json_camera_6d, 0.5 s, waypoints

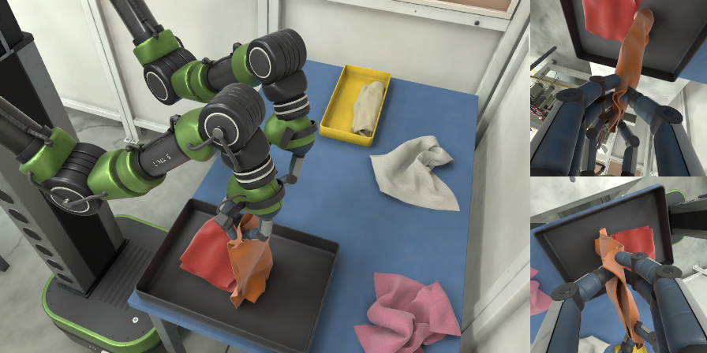R -43 94 732, -25 60 76, -80 -57 19, 0, tips 0 -8 145, 12 4 146, -12 5 148. L 2 15 787, -36 80 48, 90 43 -5, 0, tips 0 7 147, 12 -6 148, -12 -5 147. Base. Camera 892, 0 -66 -75
{"right": {"position": [-0.043, 0.094, 0.732], "rotation": [-0.541, 0.560, -0.627, -0.803, -0.567, 0.186], "gripper": 0.000, "thumb": [0.000, -0.008, 0.145], "index": [0.012, 0.004, 0.146], "middle": [-0.012, 0.005, 0.148]}, "left": {"position": [0.002, 0.015, 0.787], "rotation": [0.245, -0.411, 0.878, 0.901, 0.431, -0.050], "gripper": 0.000, "thumb": [0.000, 0.007, 0.147], "index": [0.012, -0.006, 0.148], "middle": [-0.012, -0.005, 0.147]}, "base": [0.000, 0.000, 0.000]}

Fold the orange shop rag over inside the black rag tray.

{"right": {"position": [-0.009, 0.122, 0.741], "rotation": [-0.528, 0.568, -0.631, -0.805, -0.572, 0.158], "gripper": 0.000, "thumb": [0.000, 0.016, 0.132], "index": [0.012, -0.012, 0.137], "middle": [-0.012, -0.016, 0.137]}, "left": {"position": [0.035, 0.043, 0.798], "rotation": [0.236, -0.422, 0.875, 0.893, 0.448, -0.025], "gripper": 0.000, "thumb": [0.000, -0.020, 0.131], "index": [0.012, 0.015, 0.137], "middle": [-0.012, 0.014, 0.136]}, "base": [0.000, 0.000, 0.000]}
